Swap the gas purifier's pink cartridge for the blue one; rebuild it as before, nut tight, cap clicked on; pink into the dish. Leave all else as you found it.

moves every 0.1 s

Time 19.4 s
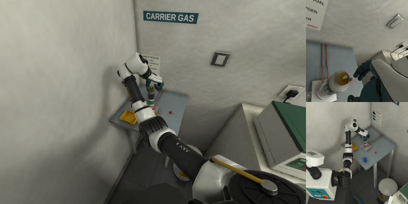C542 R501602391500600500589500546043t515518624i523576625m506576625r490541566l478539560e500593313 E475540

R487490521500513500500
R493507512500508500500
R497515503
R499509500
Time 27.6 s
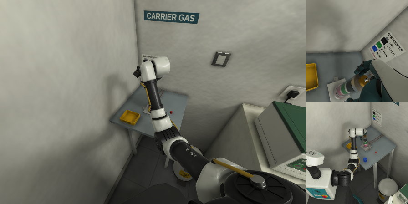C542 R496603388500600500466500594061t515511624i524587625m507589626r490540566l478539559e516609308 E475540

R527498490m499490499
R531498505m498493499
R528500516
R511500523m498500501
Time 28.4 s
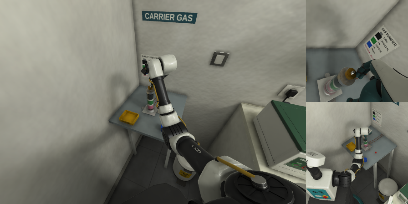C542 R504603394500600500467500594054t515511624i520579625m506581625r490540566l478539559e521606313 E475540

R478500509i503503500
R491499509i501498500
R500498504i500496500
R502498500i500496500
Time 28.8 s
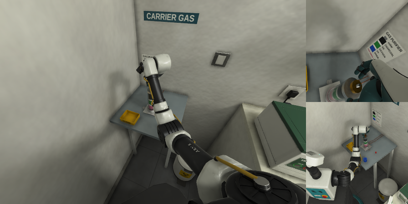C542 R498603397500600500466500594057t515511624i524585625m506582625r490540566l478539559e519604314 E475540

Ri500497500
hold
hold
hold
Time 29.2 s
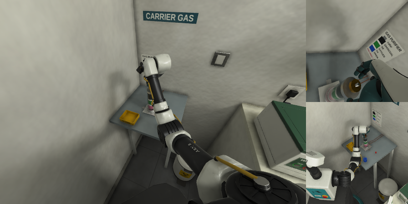C542 R498603397500600500466500594055t515511624i524582625m506582625r490540566l478539559e518604314 E475540

R498498498
hold
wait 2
R500497499t500511500i500489500m500490500
Rt500512500i500488500m500489500
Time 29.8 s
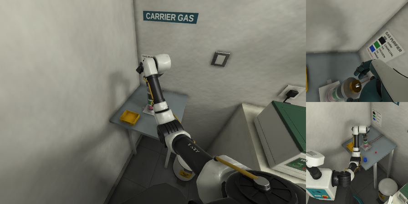C542 R497603397500600500466500594050t515514624i524579625m506579625r490540566l478539559e518604314 E475540

R500497499t500511500i500488500m500489500
Rt500510500i500488500m500489500
Rt500509500i500490500m500490500
Rt500504500i500499500m500501500
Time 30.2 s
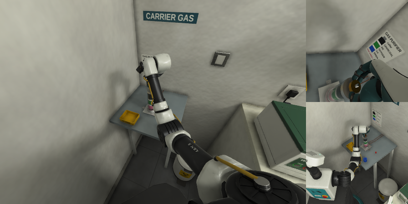C542 R497603397500600500466500594026t515525625i524566626m506567626r490540566l478539559e518603314 E475540

Rt501506498i499498498m500497498r500500499l501500499
Rt501515495i498493497m499493496r500500497l501500497
Rt502520493i498489497m499489496
R499498499500496500500t501515496i499491498m500491497r500500497l501500497
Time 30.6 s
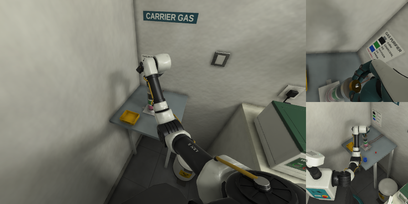C542 R497603397500600500466500594024t516528624i524566625m506567625r490540564l479539557e518604314 E475540

R499498499500478500500t500513496r500500497
R500497499500460500500t500513497l500500498
R500494498501459500500r500500497l500500498
R500491498500471501500t501516496i498492498m500491497l500500498
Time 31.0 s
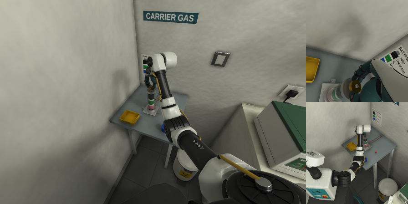C542 R497603397500600500431500572024t515526624i524565625m506567625r490540560l479540554e526600318 E475540

R499486498500485501500t502519495i498491498m499490497r500501497l500501498
R499481498t502521493i498490497m499489496l500501498
R499475498r500501498
R501471499500501500500t501514496i499494498m500492497r500501498l500501499
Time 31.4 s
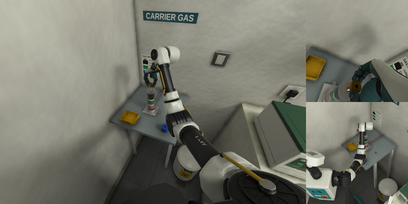C542 R497596397500600500422500563023t515527624i524564625m506567625r490541557l478541552e527595321 E475540

R511472504500503500500t501515496i499493498l500501499
R521481509500505500500t501517495i498492498m500490497r500501499
R529505512500507500500t502520494i498491497m500489496r500502499
R530530512500509500500t502521494i498490497
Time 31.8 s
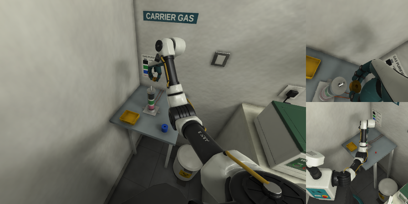C542 R504590401499600500426500567023t515527624i524565625m506567625r490542556l478542551e531590324 E475540

R528547511500509500500
R524549510501509500500
R522550509501509499500
R521550508500509499500
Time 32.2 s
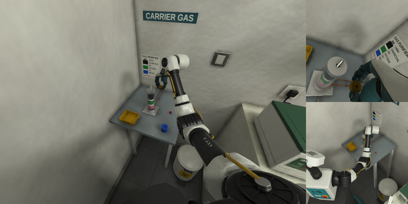C542 R515610405500600500435500576023t515527624i524564625m506567625r490543556l478542551e539600319 E475540

R521551508500509500500
R522551509501509500500
R521551509501509500500
R519550508500508500500
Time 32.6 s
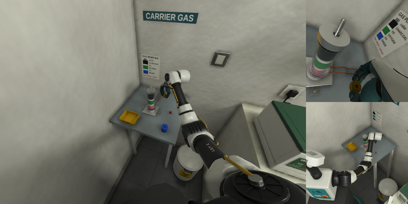C542 R524632410500600500445500584023t515527624i524564625m506567625r490543556l478542551e545607315 E475540

R514546505500506500500
R508541502
R502530499
R500519499
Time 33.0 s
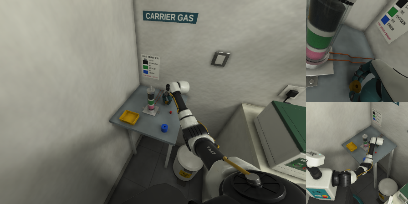C542 R528648411499600499450500586023t515527624i524564625m506567625r490543556l478542551e545609312 E475540

R499508498
hold
hold
hold
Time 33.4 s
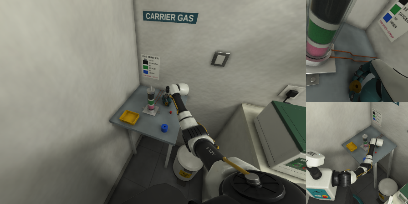C542 R528652411500600500449500586023t515527624i524564625m506566625r490543556l478542551e545610312 E475540

Rt501521494
Rt500511498i499495499m500494498
R500498499t500501500i500500501m500499500
Rt500498500i500502500m500502500
R500498499t500497500i500504500m500504500
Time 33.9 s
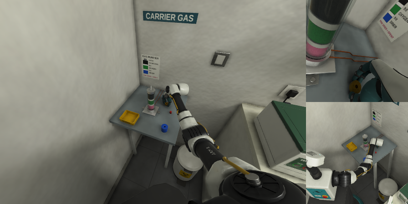C542 R528651411500600500449500586027t515525624i524566626m506568625r490543556l478542551e545610312 E475540

Rt500491500i500512500m500511500r500499502l500499501
Rt500479500i500523500m500521500r500496503l501497503
R499490498t500483500i500518500m500517500r500499505l501498505
R498476498500501501500m500509500r500499504
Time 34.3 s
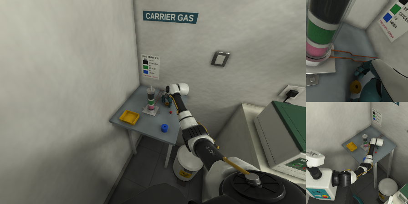C542 R528651411500600500449500586064t515508625i524586626m506587625r490540559l479539554e545610312 E475540

R498470498498501505500r500501505l500500502
R496473497495502511500l500500502
R495482496493502515500r500500503
R494486496492502517500l500500502
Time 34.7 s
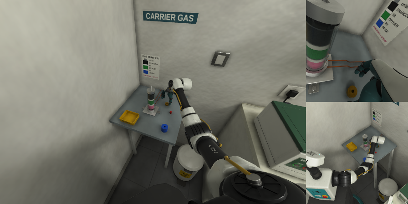C542 R526641411487599494452499587068t515505624i524588626m506588626r490541564l478539557e548607314 E475540

R494487495492502518500r500500502
R494488495492502518500r500499501l501500502
R494488495492502517500r500499501
R493488495492502517500
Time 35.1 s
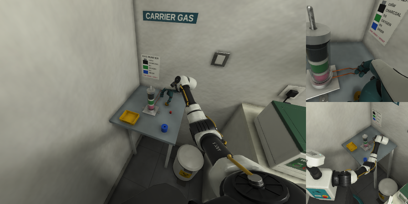C542 R523637409463592484454497589068t515505624i524588626m506588626r490540566l479539559e553603316 E475540

R493488495492502517500
R493489495492502518500
R494490495492502518500
R493490495492502518500
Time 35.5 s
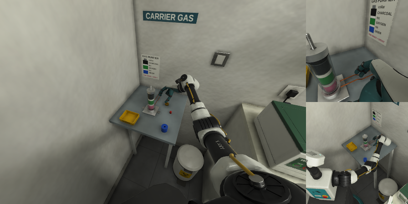C542 R520633407444580477457496590068t515505624i524588626m506588626r490540566l479539559e556600317 E475540

R493489495492502517500
R493489495492502517500
R493490494492502517500
R492490494492502517500
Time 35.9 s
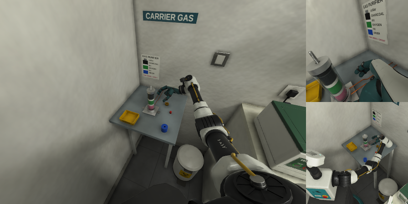C542 R516629405424558470461497592068t515505624i524588626m506588626r490540566l479539559e558599317 E475540

R492490494492502517500
R492490494492502517500
R492490494492502517500
R491491493492502517500
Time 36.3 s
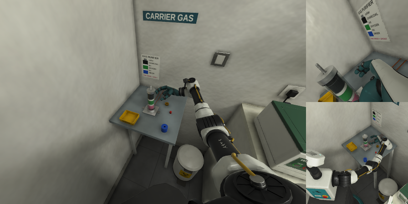C542 R513625404414538467464498593068t515505624i524588626m506588626r490540566l479539559e559599317 E475540

R485493491493501515500
R477496488495501511500
R471497487497501506500
R471500487
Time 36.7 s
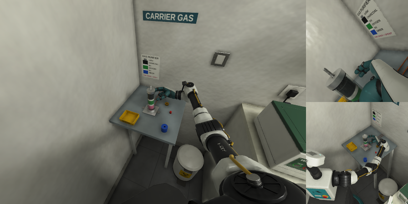C542 R504623400407518467466500594068t515505624i524588626m506588626r490540566l479539559e558604313 E475540

R479500490
R489499494
hold
R500498499
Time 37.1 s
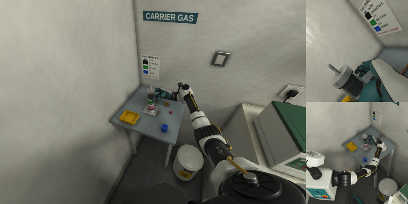C542 R499623398407518467466500594068t515505624i524588626m506588626r490540566l479539559e557608311 E475540

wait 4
R500498498
hold
hold
R499498498t500512500i500490500m501488500
